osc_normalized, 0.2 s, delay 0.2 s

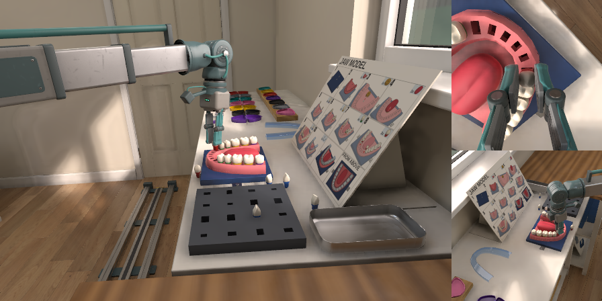R 450 -533 74, -11 9 -99, 71 71 -1, 16. Base. Camera -336 -573 338, 93 1 -36, -1 -100 -6

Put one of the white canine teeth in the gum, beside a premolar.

[0.000, 0.000, -0.030, 0.000, 0.000, 0.000, 0.99, 0.000, 0.000, 0.000]
